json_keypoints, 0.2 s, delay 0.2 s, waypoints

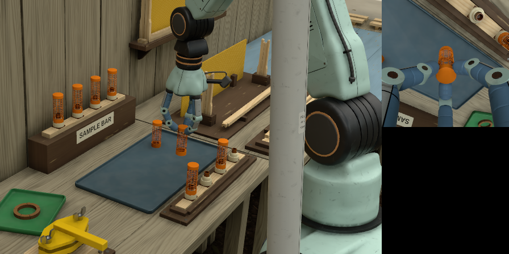R 411 -18 147, 1 0 -100, -41 91 0, 21, tips 0 -17 147, 16 9 147, -17 10 146. Base. Camera -594 898 776, 66 -62 -42, -66 -75 7
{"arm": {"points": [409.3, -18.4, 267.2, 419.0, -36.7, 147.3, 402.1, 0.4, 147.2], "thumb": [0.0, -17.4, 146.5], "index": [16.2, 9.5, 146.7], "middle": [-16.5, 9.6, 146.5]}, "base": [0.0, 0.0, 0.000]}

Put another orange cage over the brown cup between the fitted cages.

{"arm": {"points": [344.9, -17.2, 264.8, 350.2, -30.6, 145.0, 339.3, -7.1, 144.7], "thumb": [0.0, -10.8, 143.2], "index": [8.4, 5.0, 143.0], "middle": [-7.9, 5.1, 142.5]}, "base": [0.2, -0.3, 0.000]}
